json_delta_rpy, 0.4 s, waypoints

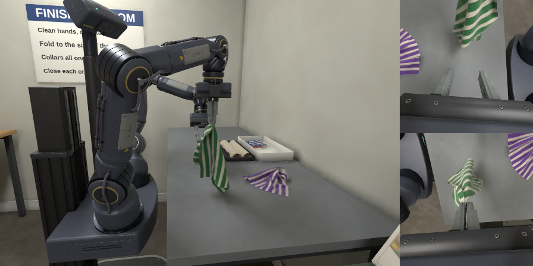R 372 -132 287, 0 0 -100, 100 0 0, 2. L 382 55 171, 1 -64 -77, -100 -1 -1, 46. Base. Camera 228 -818 401, 15 96 -22, 99 -15 1

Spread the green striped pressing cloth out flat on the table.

{"right": {"grip": 0.03}, "base": {"forward": 0.0, "left": -0.2, "turn_left": 0.0}}
